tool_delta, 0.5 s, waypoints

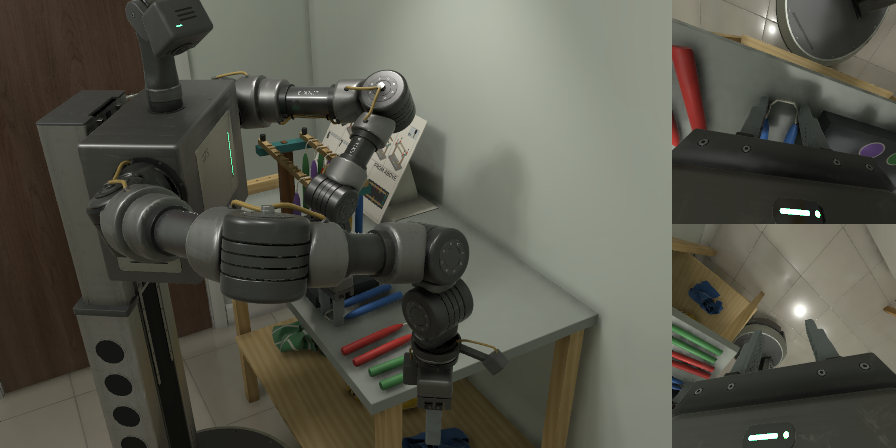R 112 761 767, 0 100 0, -14 0 -99, 58. L -48 890 1214, 0 100 0, -54 0 84, 43. Base. Camera 904, -2 48 88, 100 4 0

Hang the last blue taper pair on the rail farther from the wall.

L492496462500500500499 B500500500
